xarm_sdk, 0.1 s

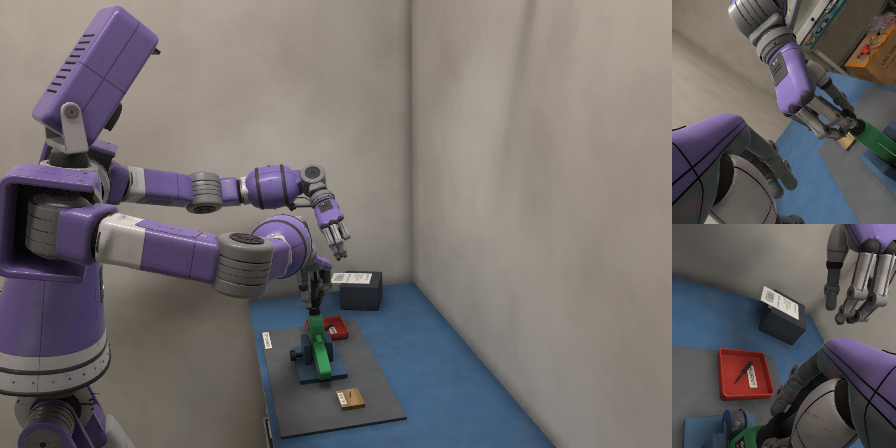R 488 39 170, 0 0 -100, 66 76 0, 20, tips 16 28 124, 23 62 124, 6 64 125, -10 40 64. L 587 153 236, 28 -32 -90, 18 94 -28, 23, tips 15 -28 124, 23 -66 126, 7 -66 125, -10 -40 66. Base. Camera 209 -1286 771, 24 93 -29, 96 -26 -4
right.set_servo_cartesian([488.4, 39.3, 170.3, 179.9, 0.1, 139.1])
right.set_gripper_position(175)
right.move_thumb(16.3, 28.3, 124.4)
right.move_index(23.4, 61.7, 124.2)
right.move_middle(6.3, 64.4, 125.1)
right.move_ring(-9.9, 40.3, 64.0)
left.set_servo_cartesian([587.4, 152.6, 235.6, -162.8, 18.7, 175.0])
left.set_gripper_position(202)
left.move_thumb(15.3, -28.0, 124.4)
left.move_index(23.4, -65.6, 125.8)
left.move_middle(6.7, -65.9, 125.1)
left.move_ring(-9.8, -40.5, 65.7)
base.move(0.0, 0.0, 0.0)

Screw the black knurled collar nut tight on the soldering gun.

right.set_servo_cartesian([489.7, 39.5, 170.7, 179.8, 0.0, 138.9])
right.set_gripper_position(29)
right.move_thumb(17.6, 54.1, 115.0)
right.move_index(22.4, 54.3, 121.6)
right.move_middle(5.3, 53.1, 120.2)
right.move_ring(-9.9, 40.2, 60.1)
left.set_servo_cartesian([587.9, 152.7, 235.2, -162.8, 18.6, 175.0])
left.set_gripper_position(201)
left.move_thumb(15.3, -27.2, 124.4)
left.move_index(23.4, -65.5, 125.8)
left.move_middle(6.7, -66.0, 125.0)
left.move_ring(-9.8, -40.5, 65.2)
base.move(0.1, 0.0, 0.0)
